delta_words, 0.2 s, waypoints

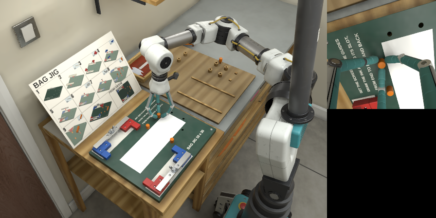R -27 972 870, -3 100 -3, 14 -3 -99, 16, tips 0 -14 199, 12 7 199, -14 8 199. Base. Camera 1004, -1 73 68, 100 1 0

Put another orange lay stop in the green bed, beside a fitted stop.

R right 1 up 18 tipaway 1 open 6t500498500i504502500m497501500 B500500500
